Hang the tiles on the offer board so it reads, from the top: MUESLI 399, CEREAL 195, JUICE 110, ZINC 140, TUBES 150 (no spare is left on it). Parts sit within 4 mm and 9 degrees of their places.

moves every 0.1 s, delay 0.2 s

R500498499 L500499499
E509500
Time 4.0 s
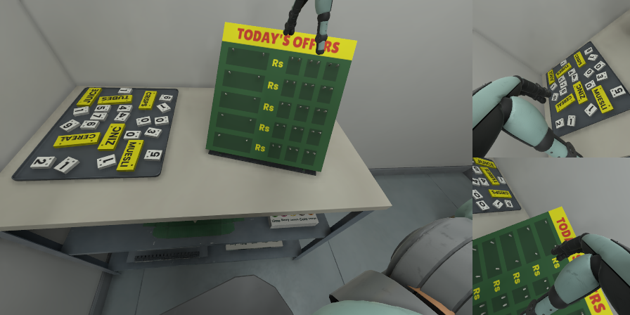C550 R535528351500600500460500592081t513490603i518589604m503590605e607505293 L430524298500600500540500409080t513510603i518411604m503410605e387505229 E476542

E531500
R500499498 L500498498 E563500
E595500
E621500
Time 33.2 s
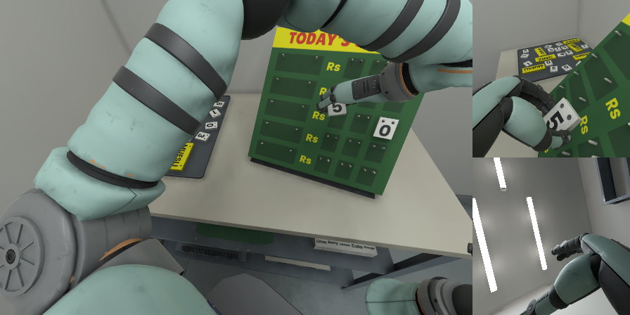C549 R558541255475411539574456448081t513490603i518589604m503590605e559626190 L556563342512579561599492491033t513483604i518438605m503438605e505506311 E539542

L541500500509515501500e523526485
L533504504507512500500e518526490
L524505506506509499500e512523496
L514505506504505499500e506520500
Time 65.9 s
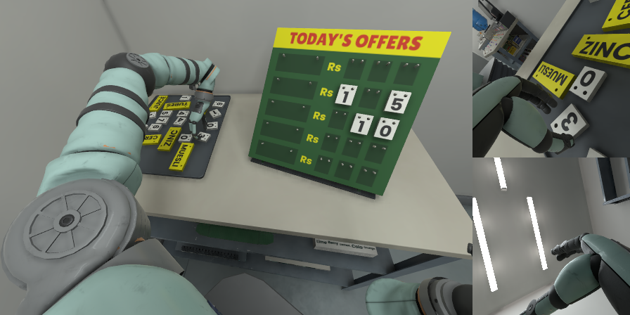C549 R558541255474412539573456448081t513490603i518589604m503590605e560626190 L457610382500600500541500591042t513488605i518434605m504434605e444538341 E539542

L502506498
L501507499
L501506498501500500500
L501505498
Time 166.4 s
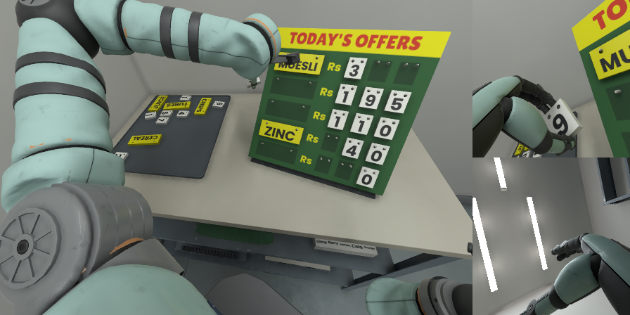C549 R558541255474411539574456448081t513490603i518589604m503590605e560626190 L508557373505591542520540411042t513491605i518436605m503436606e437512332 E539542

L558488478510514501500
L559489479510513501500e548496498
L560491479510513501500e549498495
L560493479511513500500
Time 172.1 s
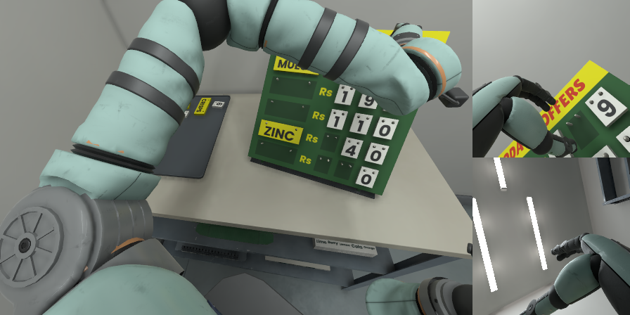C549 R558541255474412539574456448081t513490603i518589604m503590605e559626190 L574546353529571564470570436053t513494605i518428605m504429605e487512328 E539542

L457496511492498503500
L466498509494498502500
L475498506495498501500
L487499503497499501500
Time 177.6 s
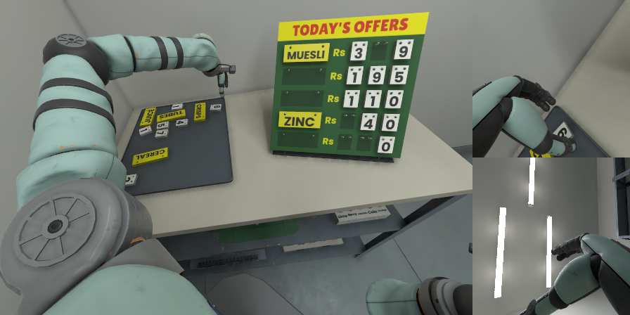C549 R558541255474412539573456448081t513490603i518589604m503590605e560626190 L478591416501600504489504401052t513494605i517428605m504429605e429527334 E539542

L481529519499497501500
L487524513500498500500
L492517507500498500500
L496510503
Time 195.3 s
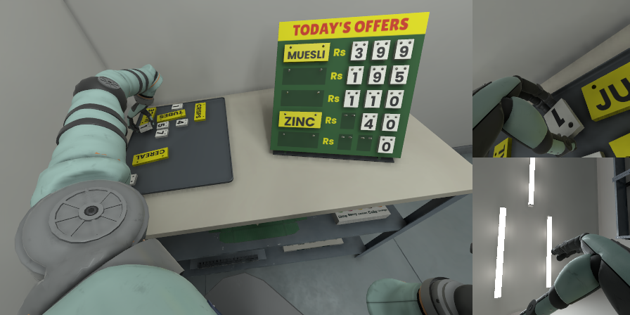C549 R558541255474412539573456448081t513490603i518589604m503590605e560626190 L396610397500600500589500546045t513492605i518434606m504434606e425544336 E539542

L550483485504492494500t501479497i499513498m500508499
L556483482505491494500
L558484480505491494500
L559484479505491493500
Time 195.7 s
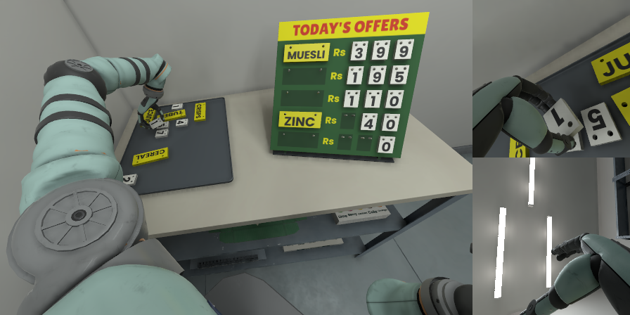C549 R558541255474412539573456448081t513490603i518589604m503590605e560626190 L417603392507599508583489555043t513490605i517435605m503435605e420533331 E539542

L559484479505491493500
L559484478505491494500
L559485477505491494500
L559485477505492494500
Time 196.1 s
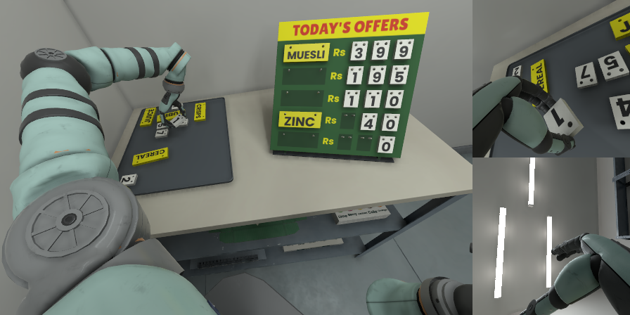C549 R558541255474412539573456448081t513490603i518589604m503590605e560626190 L440597385514598517575478563043t513490605i517435605m503435606e419530330 E539542

L558485477505492495500
L558484476505492495500
L559484476506492495500e522497510
L560485476506492495500e526498511
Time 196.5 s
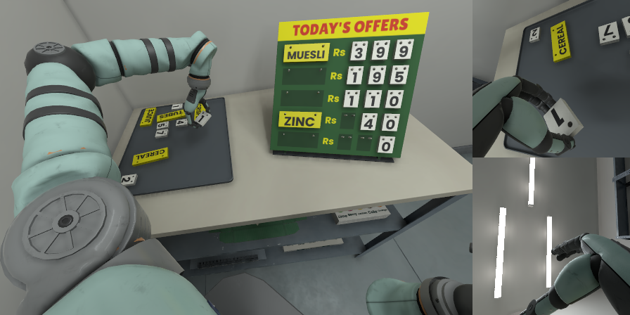C549 R558541255474412539573456448081t513490603i518589604m503590605e560626190 L466591376518594528564468569043t513490605i517435605m503435606e423528332 E539542

L559486477505492495500e531499512
L559487477505492495500
L560487478506492495500
L561489478507492496500
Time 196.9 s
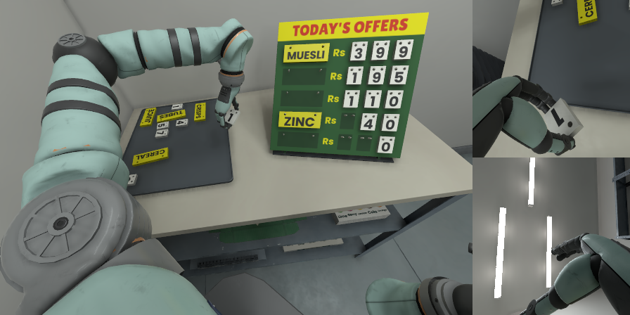C549 R558541255474411539573456448081t513490603i518589604m503590605e560626190 L495584366520589540552456573043t513490605i517435605m503435606e437528338 E539542

L562492480507492496500
L562495483507492495500
L563497485507492495500
L563500486508491495500
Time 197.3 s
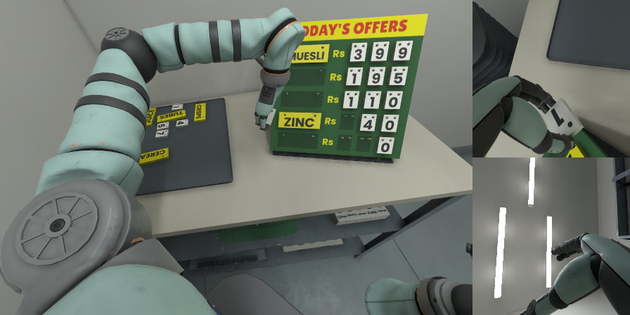C549 R558541255474411539574456448081t513490603i518589604m503590605e560626190 L519581359519584550541447574043t513490605i517435605m503435606e452529341 E539542

L564503488509491494500
L563505490509491494500
L558508494509492495500
L551510497508493495500
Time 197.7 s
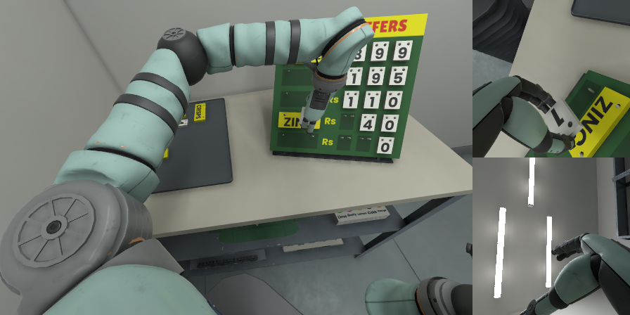C549 R558541255474411539574456448081t513490603i518589604m503590605e560626190 L546581354516576562527436572043t513490605i517435605m503435606e477531339 E539542

L540511500507495495500
L530512503506496496500
L520510504504497497500
L511507504503499498500
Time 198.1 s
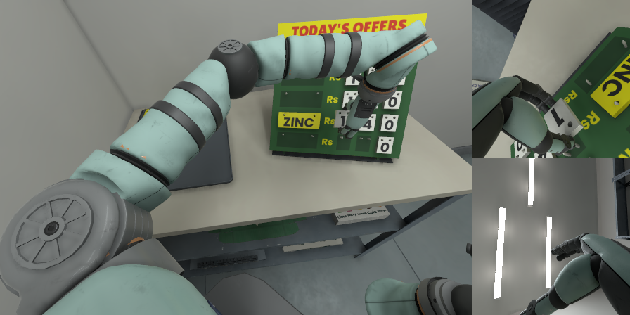C549 R558541255475411539574456448081t513490603i518589604m503590605e559626190 L570586354513567573515426565043t513490605i517435605m503435606e500537329 E539542

L504504502
L500501500500500499500
hold
hold
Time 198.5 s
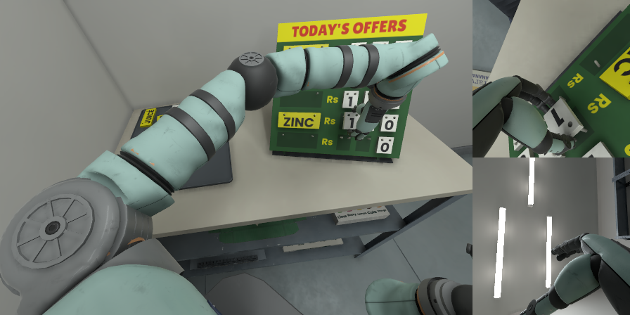C549 R558541255474411539574456448081t513490603i518589604m503590605e559626190 L575589355513564576512423563043t513490605i517435605m503435606e503539327 E539542

hold
hold
L499499500
L498499501
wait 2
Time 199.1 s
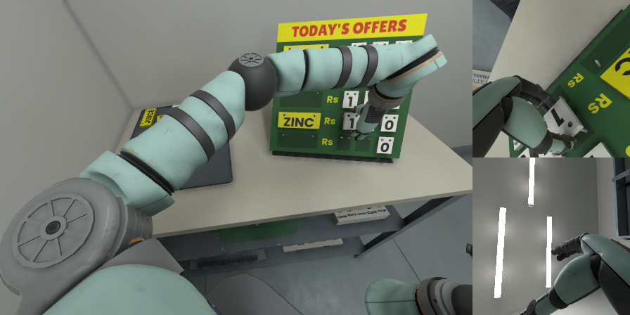C549 R558541255474411539574456448081t513490603i518589604m503590605e559626190 L575589355513565575511424564043t513490605i517435605m503435606e503539327 E539542

hold
L499499501501501501500
L500501503500502502500
L500502503
L500502503
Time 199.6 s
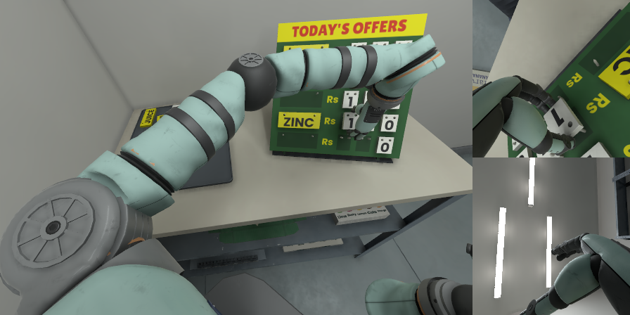C549 R558541255474411539574456448081t513490603i518589604m503590605e559626190 L575589356513564575513423563043t513490605i517435605m503435606e504539327 E539542

L499501503
L499501503501500500500
L500502503
L500502503
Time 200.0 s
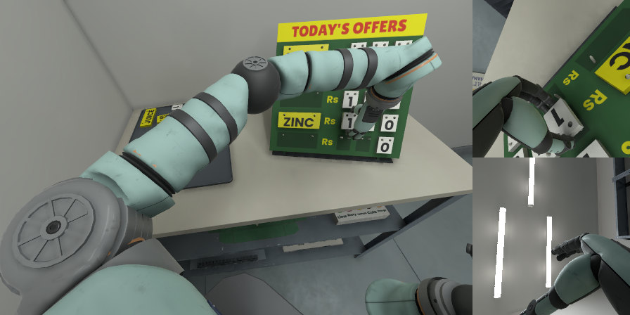C549 R558541255474411539574456448081t513490603i518589604m503590605e559626190 L575591358513565575514424563043t513490605i517435605m503435606e504540326 E539542

L500502504
L500502503
L499501503
hold
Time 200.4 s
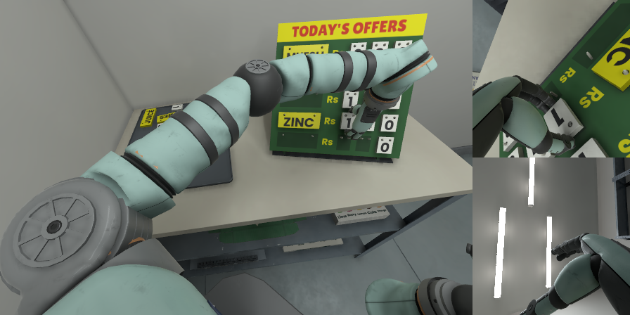C549 R558541255474411539574456448081t513490603i518589604m503590605e559626190 L576593360513564575514424563042t513490605i517435605m503435606e506542325 E539542

L499499500
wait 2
L498498499t500485498i500509499m500506498
Lt500496500i500503500m500502500
L499498498t500501500i500499500m500499500
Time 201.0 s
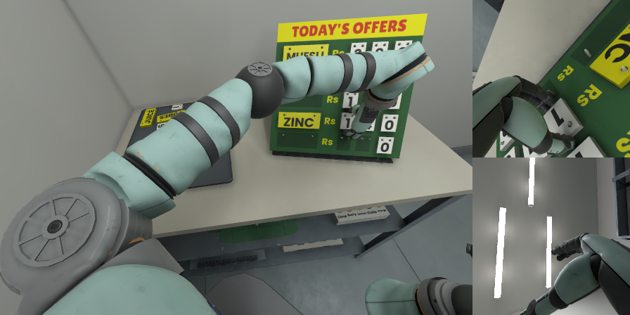C549 R558541255474411539574456448081t513490603i518589604m503590605e559626190 L576593361513564575514423563042t513490605i517435605m503435606e506542325 E539542

Lt500501500i500499500m500499500
L499498499t500502500i500498500m500498500
L498498499t500502500i500498500m500497500
L498496496t500504500i500496500m500496500
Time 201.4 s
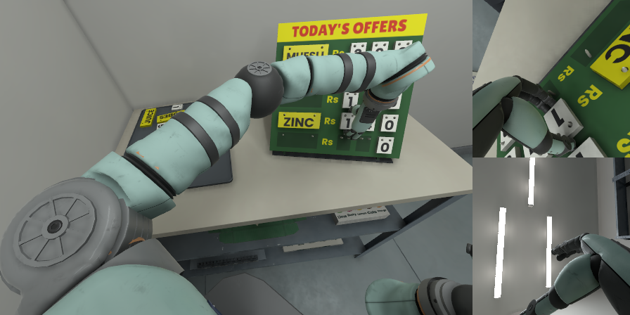C549 R558541255474411539574456448081t513490603i518589604m503590605e559626190 L576593360513564575514423563046t512492605i517433605m503433606e506542325 E539542

L498493493t500503500
L497488488t500501500
L494485484499500500500t500499500m500498500
L486485486497500501500
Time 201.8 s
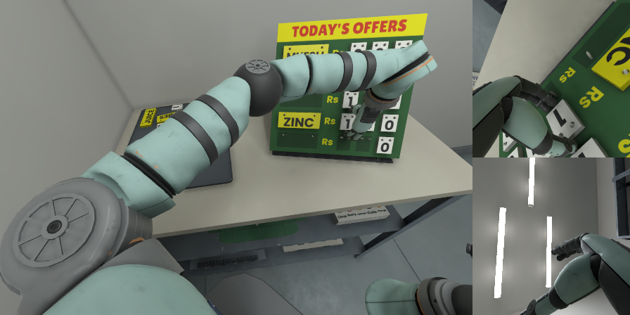C549 R558541255474411539574456448081t513490603i518589604m503590605e559626190 L575592359513564575514423563052t512495605i517430605m503430606e505541326 E539542

L476487490495499502500t500498500
L464488494493497502500
L454489497491497502500
L444492500489496503500
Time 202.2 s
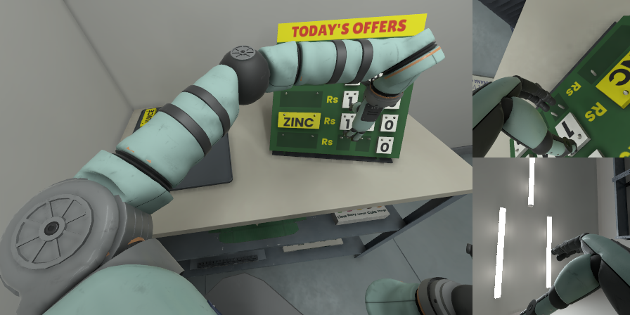C549 R558541255474411539574456448081t513490603i518589604m503590605e559626190 L570586353512567573515426566053t512494605i517429605m503428606e499536330 E539542

L437495504488496503500
L435497506488496503500
L434499507487495503500
L435501507488495503500
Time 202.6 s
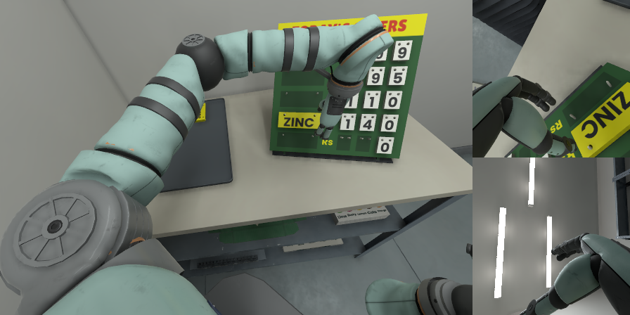C549 R558541255474412539573456448081t513490603i518589604m503590605e560626190 L546583353507577563513437576052t512493605i517429605m503428606e477533339 E539542

L435503507488495503500
L435504508488495502500
L436505508489495501500
L436507508489495501500
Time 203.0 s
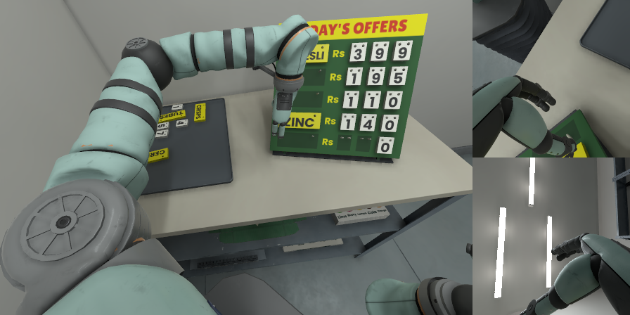C549 R558541255474412539573456448081t513490603i518589604m503590605e560626190 L518585356500587548509452587052t512493605i517429605m503428606e452533342 E539542

L435508508489494501500
L435509507490494500500
L436509506490494500500
L437509505491494500500
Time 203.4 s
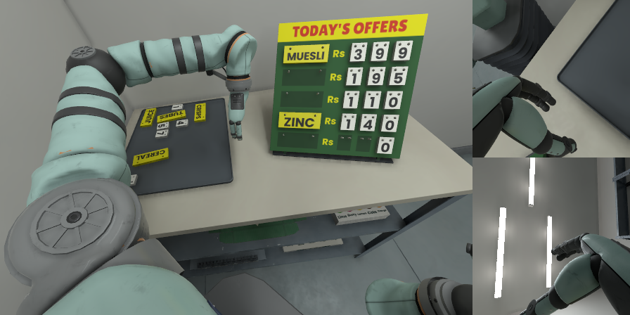C549 R558541255474412539573456448081t513490603i518589604m503590605e560626190 L489588359497594533502467594052t512493605i517429605m503428606e429533336 E539542

L437511504491494499500
L437512503492494499500
L437512502493494499500
L437513501493494498500
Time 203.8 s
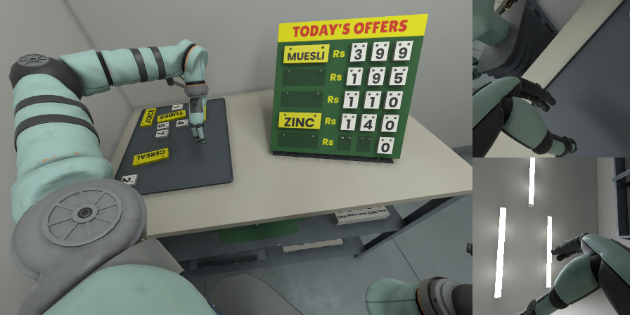C549 R558541255474412539573456448081t513490603i518589604m503590605e560626190 L457594361497598517492483598052t512493605i517429605m503428606e411530325 E539542

L439515499493493498500
L444516498494494499500
L451515498496495500500
L461515498497496500500
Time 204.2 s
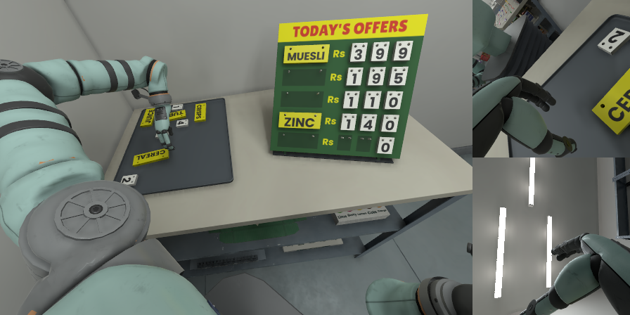C549 R558541255474412539573456448081t513490603i518589604m503590605e560626190 L430601361499600506481494598052t512493605i517429605m503428606e406530319 E539542

L471515498498497500500
L481512498498498500500
L488507498
L495503498
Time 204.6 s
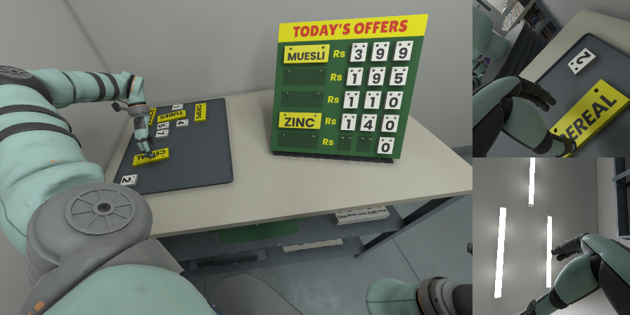C549 R558541255474412539573456448081t513490603i518589604m503590605e560626190 L415608361500600501476499597052t512493605i517429605m503428606e405532320 E539542

hold
hold
hold
hold
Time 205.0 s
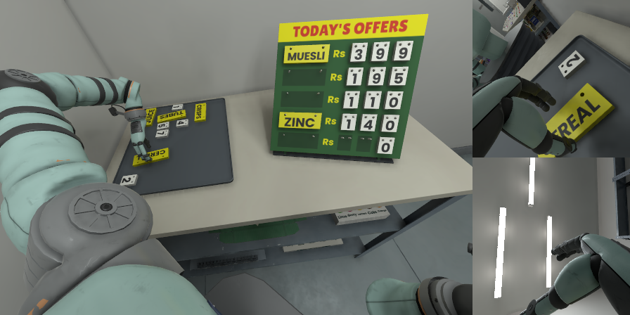C549 R558541255474412539573456448081t513490603i518589604m503590605e560626190 L412611360500600500475500597052t512493605i517429605m503428606e406533320 E539542

hold
L501498499
L502498498
L501498498
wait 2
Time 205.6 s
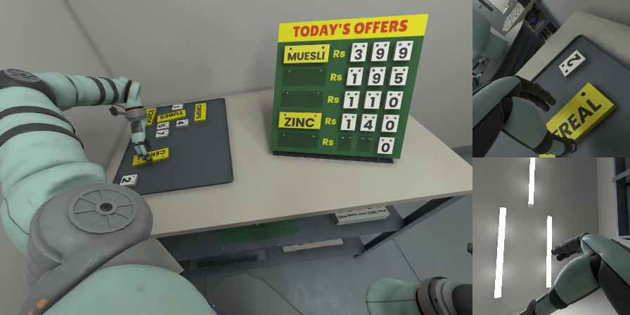C549 R558541255474412539573456448081t513490603i518589604m503590605e560626190 L412611360500600500475500597052t512493605i517429605m503428606e405533320 E539542

L501502499t500502500i500497500m500498500
L501506499
L500507499
L500507499
L501505499
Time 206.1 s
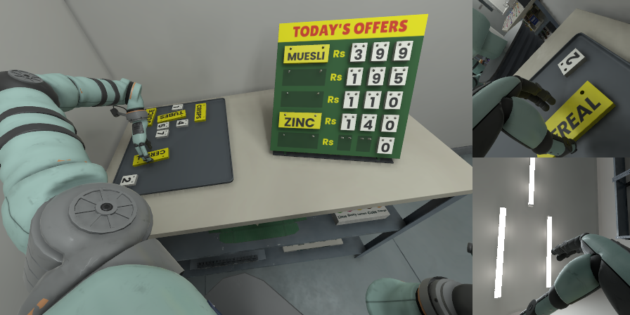C549 R558541255474412539573456448081t513490603i518589604m503590605e560626190 L412612361500600500475500597055t512494605i517427605m503427606e406534321 E539542

L500503498
L500501498
hold
L500499499
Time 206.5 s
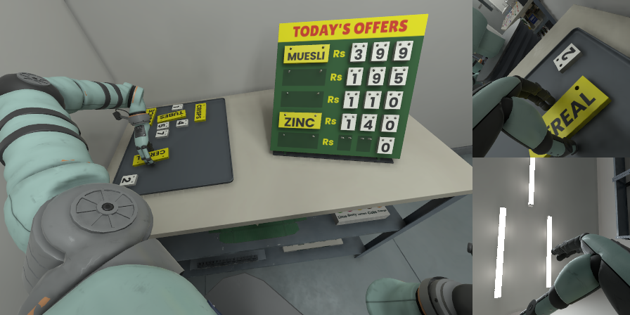C549 R558541255474412539573456448081t513490603i518589604m503590605e560626190 L412616361500600500475500597056t512495605i517426605m503426606e406535322 E539542

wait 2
Lt500496500i500504500m501505500
L500500498
Li500504500
L500499499t500496500i500504500m500505500
